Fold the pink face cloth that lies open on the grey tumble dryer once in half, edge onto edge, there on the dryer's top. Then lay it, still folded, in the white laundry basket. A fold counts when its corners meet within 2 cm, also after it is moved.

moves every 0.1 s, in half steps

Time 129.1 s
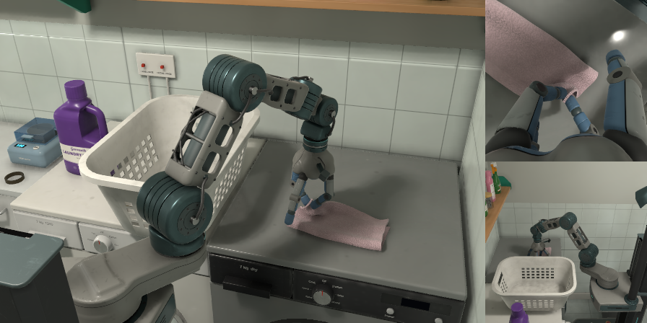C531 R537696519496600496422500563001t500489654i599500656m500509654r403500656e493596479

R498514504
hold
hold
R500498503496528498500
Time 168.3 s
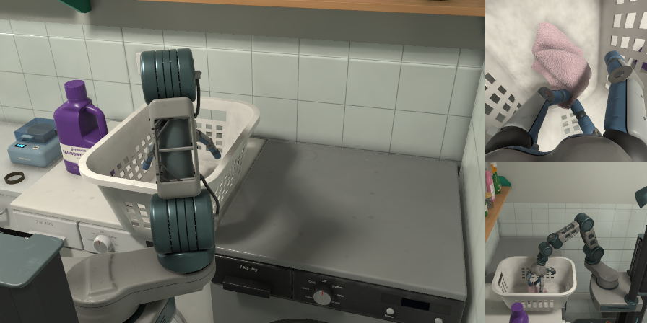C531 R453680551495594533479467592005t500498656i597500656m500522655r403500656e464587465

R514536544
R510538532
R508540526502500499500e500522532
R507542524e500524532
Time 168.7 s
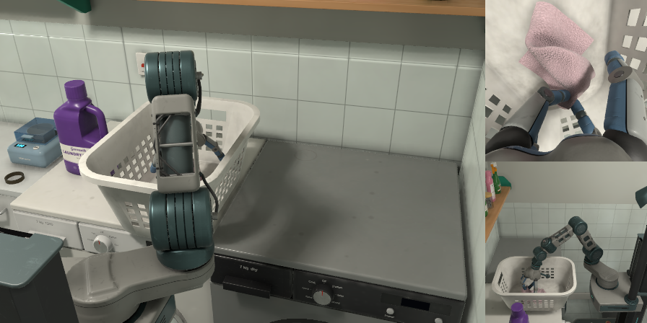C531 R455688559496594534479466592005t500498656i597500656m500522655r403500656e464591475

R507542520500500497500e497520531
R506538515e498518526
R503522508
R501506502
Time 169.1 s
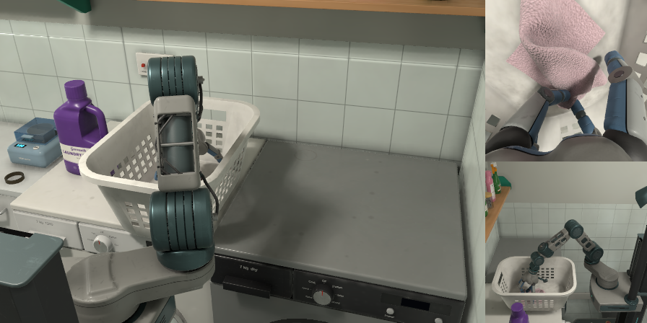C531 R456696562497594533479467592005t500498656i597500656m500522655r403500656e463595480

R500500500
hold
R499496498
R498476490496500501500
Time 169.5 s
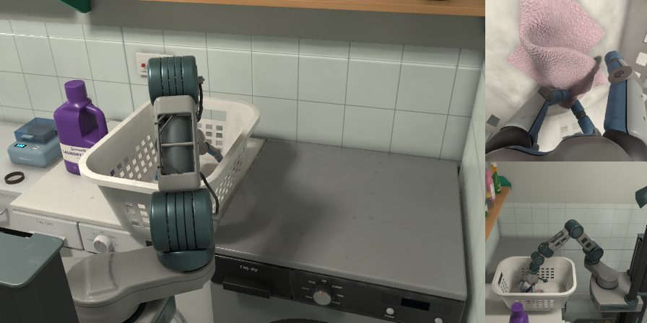C531 R456695562497594533479467592005t500498656i597500656m500522655r403500656e463595480

R493456480490500500500
R492444474489500498500
R489440471487500499500
R486440463486500500500
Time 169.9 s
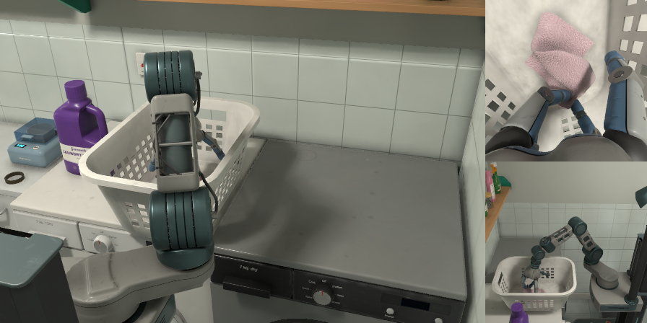C531 R454683556498597526479474594005t500498656i597500656m500522655r403500656e463591475

R485442457486502500500
R482444447487508502500
R479444439486516505500
R480444436495522506500
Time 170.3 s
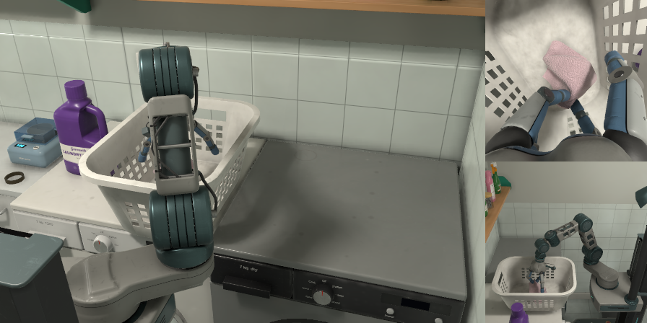C531 R450671544497598518487482597005t500497656i597500656m500522655r403500656e463586466

R480446433503524508500
R480446433506522508500
R480450436507522510500
R481456442507520510500
